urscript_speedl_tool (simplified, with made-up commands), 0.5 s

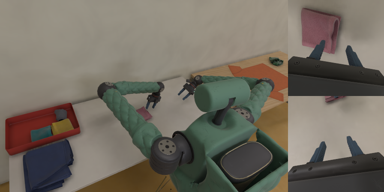R 432 1073 1297, -65 67 -36, -48 0 88, 60. L 150 1118 1179, -24 96 -14, 83 28 48, 60. Base. Camera 1990, 6 65 76, 100 -9 0

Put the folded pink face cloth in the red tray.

right: speedl(in_tool([0.000, 0.000, 0.000, 0.00, 0.00, 0.00]), a=5)
right: rq_move(116)
left: speedl(in_tool([0.001, -0.033, 0.062, -0.16, -0.01, -0.01]), a=5)
left: rq_move(102)
set_base([0.000, 0.000, 0.000])
